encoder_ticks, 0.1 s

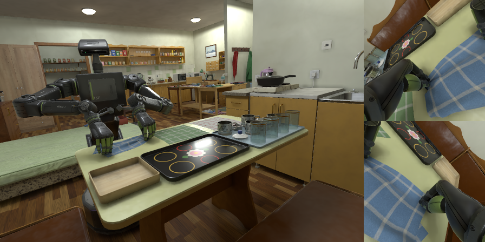R joints 76 33 -88 94 49 -60 51, 562 -82 14, 1 -1 -100, 94 33 1, 0, tips 13 47 123, 21 49 125, 3 46 125, -12 47 122, -28 49 109. L joints 49 29 -56 108 23 -95 65, 512 116 16, 0 0 -100, -99 -17 0, 0, tips 15 -41 126, 22 -52 126, 4 -47 125, -12 -46 122, -28 -49 110. Torso joints 291. Base. Camera 1454 -180 328, -85 47 -23, 50 86 -7
2910,2424,1052,3120,2605,1367,2624,0,13,47,123,21,49,125,3,46,125,-12,47,122,-28,49,109,2609,2374,1406,3278,2309,964,2790,0,15,-41,126,22,-52,126,4,-47,125,-12,-46,122,-28,-49,110,291,0,0,2048

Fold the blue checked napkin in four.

2906,2423,1050,3117,2603,1370,2624,0,21,85,99,19,25,112,5,35,118,-12,47,122,-27,50,109,2607,2375,1403,3276,2308,966,2789,0,21,-89,98,18,-24,112,6,-35,118,-12,-46,122,-28,-49,110,291,0,0,2048
